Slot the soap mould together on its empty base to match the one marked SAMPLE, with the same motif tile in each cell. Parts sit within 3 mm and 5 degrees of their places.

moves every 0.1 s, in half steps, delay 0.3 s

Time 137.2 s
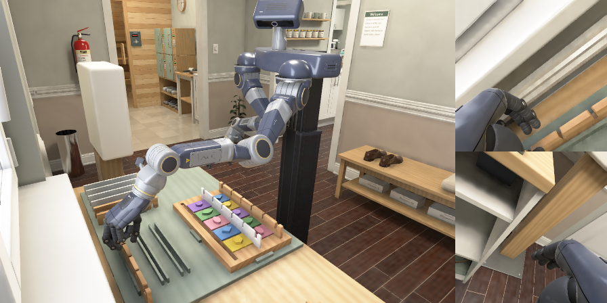C521 R490663615500600500406500467096t515488623i521606624m504606625r487607622l472604602e550592564 L434622408500600500583500555024t515472624i524434626m507434626r490460566l479461560e520582464

L501518502t500496500i500505500m500505500
L502508504t500496500i500505500m500505500
Lt500494500i500506500m500505500
Li500502500m500505500
Lt501498499i499502499m500501499
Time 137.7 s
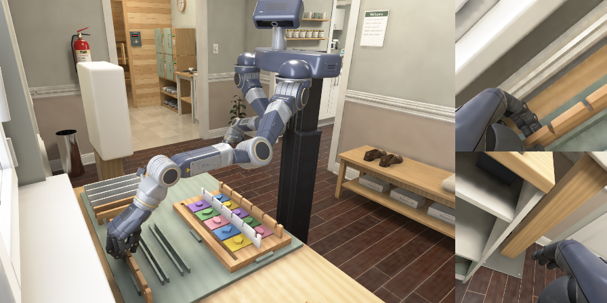C521 R490663615500600500406500467096t515488623i521606624m504606625r487607622l472604602e550592564 L434630408500600500583500555011t515467625i524442626m507441625r490460566l479461560e520584466

L501500502t501493497i499503498m499502498r500499498l500499499
Lt501491497i499504498r500500497l501500497
Li499505499m499503499l501500497
Lm500504499r500500497l501500497
Lr500500497l501500497
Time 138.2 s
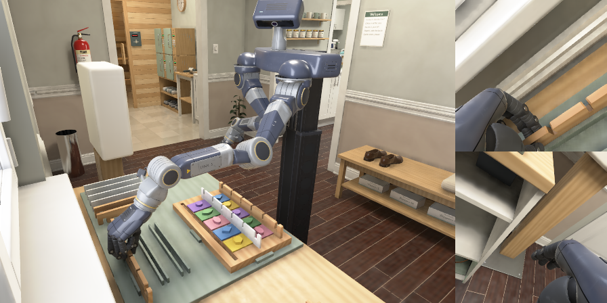C521 R490663615500600500406500467096t515488623i521606624m504606625r487607622l472604602e550592564 L434631408500600500583500555007t515465624i524444625m506444625r490460565l478461559e520584466

Li499505498
Lr500500498l501501499
Li499503499
Lr500499499
hold
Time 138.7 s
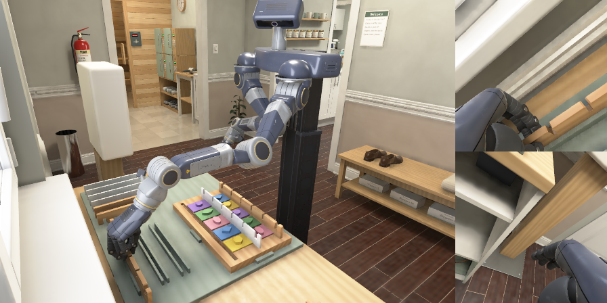C521 R490663615500600500406500467096t515488623i521606624m504606625r487607622l472604602e550592564 L434631408500600500583500555006t515465625i524444626m506444625r490460561l479461555e520584466

hold
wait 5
L504484503
L504466503
L508450507
L516444514
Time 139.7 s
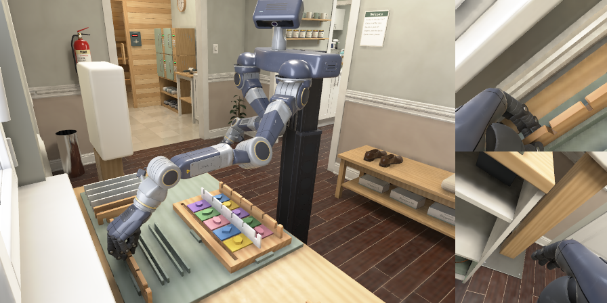C521 R490663615500600500406500467096t515488623i521606624m504606625r487607622l472604602e550592564 L434630408500600500583500555006t515465625i523444626m506444626r490460560l479462555e520584466

L536454527e538522492
L558468540
L572484551499500498500
L581494556
L582498557499500498500
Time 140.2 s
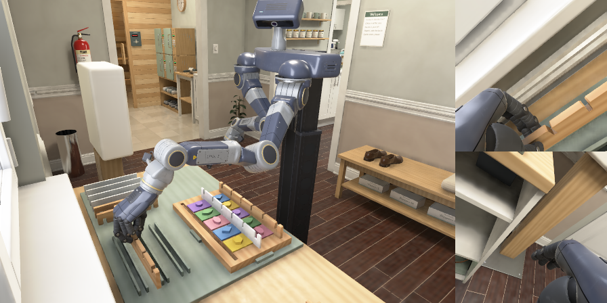C521 R490663615500600500406500467096t515488623i521606624m504606625r487607622l472604602e550593564 L442619413500600500583500556006t515465624i523444626m506444626r490460560l479462555e529589464

L582498557499500498500
L583498559498502496500
L583500559e555542539
L581502556499500498500
L578504553
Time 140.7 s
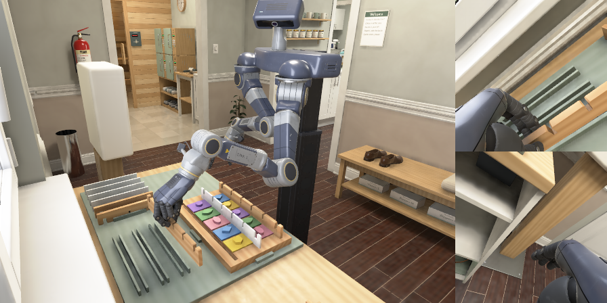C521 R490663615500600500406500467096t515488623i521606624m504606625r487607622l472604602e550593564 L465618428501600497583501555006t515465624i523444626m506444626r490460560l479462555e546606473

L559510542501500497500
L539516530
L521510514
L507502505
hold
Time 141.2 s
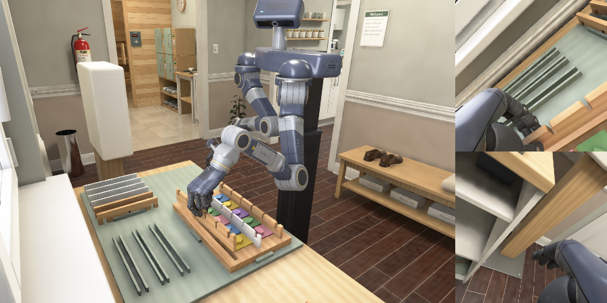C521 R490663615500600500406500467096t515488623i521606624m504606625r487607622l472604602e550592564 L482620440502600496583501556006t515465624i523444626m506444626r490460560l479462555e557615486

hold
L501506502499502503500
L501512502496504504500
L504510503497504504500
L504506503
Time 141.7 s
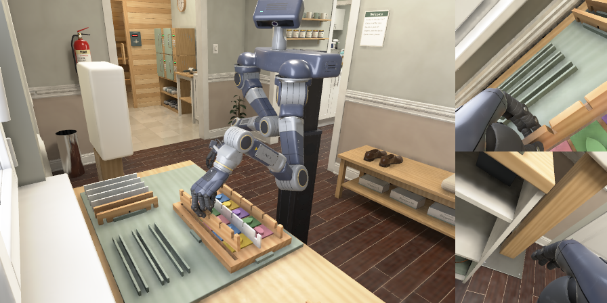C521 R490663615500600500406500467096t515488623i521606624m504606625r487607622l472604602e550592564 L483622440501600497583501555006t515465624i523444626m506444626r490460560l479462555e557616488

L501504502
L498502501
L499502503
L500504504
L499504507
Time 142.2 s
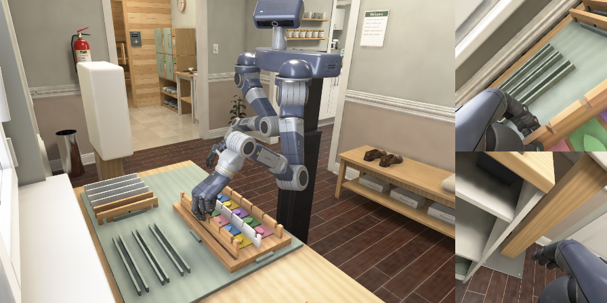C521 R490663615500600500406500467096t515488623i521606624m504606625r487607622l472604602e550592564 L483624440500600496584503554006t515465624i523444626m506444626r490460560l479462555e558617491

L499504507
L500504504501500502500
L501504502504500503500
L503504501504500503500
L503504501502500504500
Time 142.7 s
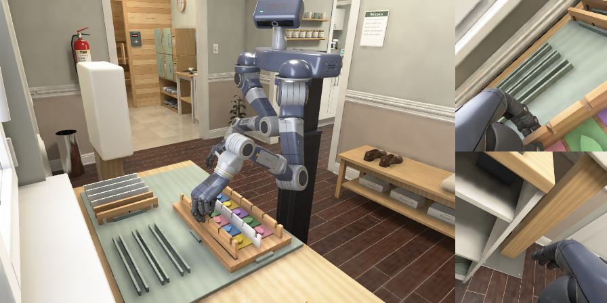C521 R490663615500600500406500467096t515488623i521606624m504606625r487607622l472604602e550592564 L483626441499600496584503554006t515465624i523444626m506444626r490460560l479462555e558618492

L503502501
L503502501503500501500
L503500501
hold
hold
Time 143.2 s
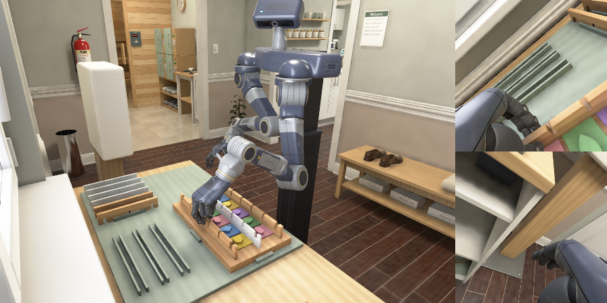C521 R490663615500600500406500467096t515488623i521606624m504606625r487607622l472604602e550592564 L483627441497600499584503554006t515465624i523444626m506444626r490460560l479462555e559618493

Lt500496499i500502499m500502499
Lt499500500i500500501m500501500
Lt500502500i500498500m500498500
L501500502t500503500i499497500m500497500
Lt500504500i500495500m500496500
Lt500507500i500491500m500492500r500500502l500500501
Lt500504500i500494499r500500503l500500502
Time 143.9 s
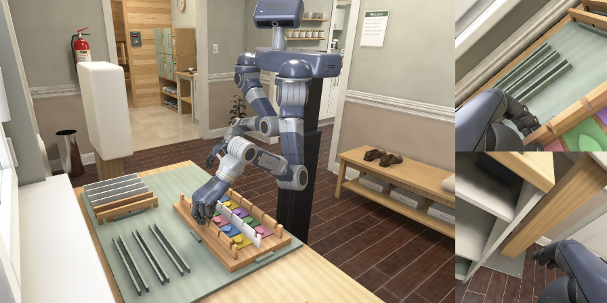C521 R490663615500600500406500467096t515488623i521606624m504606625r487607622l472604602e550592564 L483627440497600499584503554009t515467625i523442627m506443626r490460560l479462555e559618493

Lr500500504
Lm500499500l500500502
Lr500500502
Li501500500r500500502l500500502
hold
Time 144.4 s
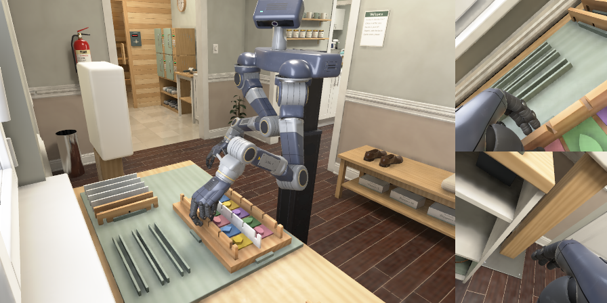C521 R490663615500600500406500467096t515488623i521606624m504606625r487607622l472604602e550592564 L483628440497600499584503554023t515472625i523434626m506434626r490460563l479462557e559618493

L501494502
L501490502l500499501
L500478504
L498460505
L487450515498504501500
L468454529496514502500e488482462
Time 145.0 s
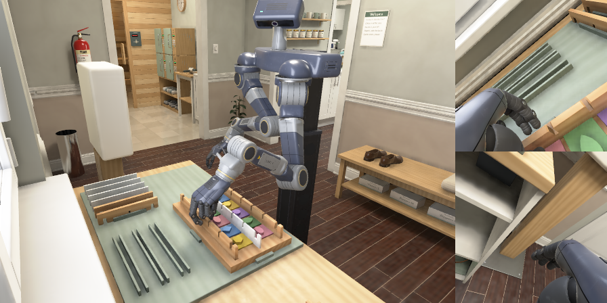C521 R490663615500600500406500467096t515488623i521606624m504606625r487607622l472604602e550592564 L483625440497600499584503554023t515472625i524434625m506435626r490460566l479461559e558618492

L447468546496524500500
L430482562493530499500
L420492569492534502500
L420498569492536502500
L424498567492538502500
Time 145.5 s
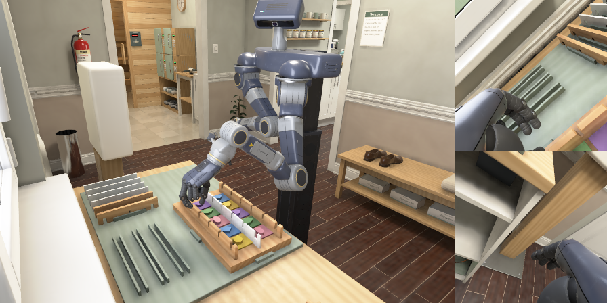C521 R490663615500600500406500467096t515488623i521606624m504606625r487607622l472604602e550592564 L471616450497600496592505539023t515472625i524434625m506435626r490460566l479461559e553614483

L428498562492538502500
L430498562492536502500e463478480
L430498562492536502500e461476479
L432498561493536504500e456476484
L433498558493536504500
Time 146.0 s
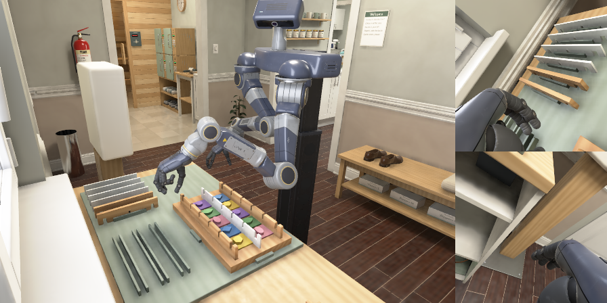C521 R490663615500600500406500467096t515488623i521606624m504606625r487607622l472604602e550592564 L450615467494599490600507504023t515472625i524434625m506435626r490460566l479461559e543609478

L433498558492538502500
L433498558492538502500
L433498558492536502500
L432498561493536504500
L430498562493536504500
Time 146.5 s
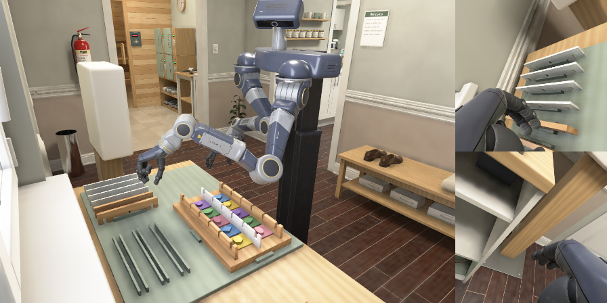C521 R490663615500600500406500467096t515488623i521606624m504606625r487607622l472604602e550592564 L430616483488598486594507468023t515472625i524434625m506435626r490460566l479461559e529601475

L430498562492536502500
L427498563492536502500
L423500565493538504500
L425506564493536504500
L427514561492532502500
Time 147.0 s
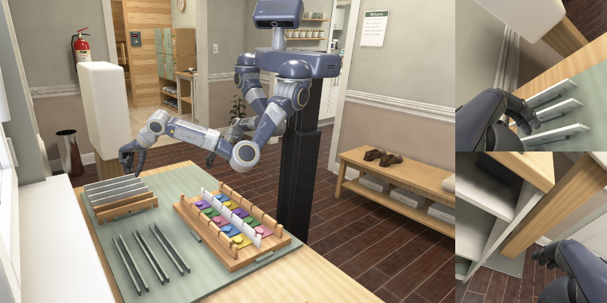C521 R490663615500600500406500467096t515488623i521606624m504606625r487607622l472604602e550592564 L410616500482597483577504437023t515472625i524434625m506435626r490460566l479461559e510589479

L442524549495526503500
L467534532496518502500
L487530513496510502500
L497514504499504503500
hold
